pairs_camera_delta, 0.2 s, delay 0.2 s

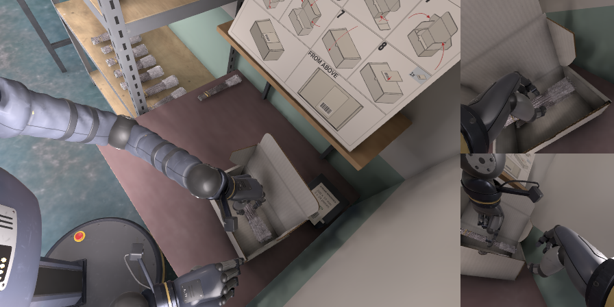R -1 251 563, 54 8 84, 79 -39 -47, 25, tips 15 19 125, 15 75 125, 6 43 75, -10 40 66, -21 39 59. L 53 153 690, 4 61 79, -92 33 -21, 17, tips 15 -25 124, 15 -67 125, 6 -45 63, -10 -43 56, -22 -42 51. Base. Camera 1528, 13 -46 -88

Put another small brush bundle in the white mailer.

R: position x=+0 y=+0 z=+0 grip=-1 thumb thumb_x=+0 thumb_y=+0 thumb_z=+0 index index_x=-1 index_y=+0 index_z=+1 middle middle_x=+0 middle_y=+0 middle_z=+0 ring ring_x=+0 ring_y=+0 ring_z=+0 little little_x=+0 little_y=+0 little_z=+0 | L: position x=+1 y=+15 z=+38 rotation rx=-0.8 ry=-0.9 rz=+0.7 grip=-15 thumb thumb_x=+0 thumb_y=-10 thumb_z=-2 index index_x=+1 index_y=+9 index_z=-2 middle middle_x=+0 middle_y=+1 middle_z=+0 ring ring_x=+0 ring_y=+0 ring_z=+0 little little_x=+1 little_y=+0 little_z=+0 | base forward=+0 left=+0 turn_left=+0.0
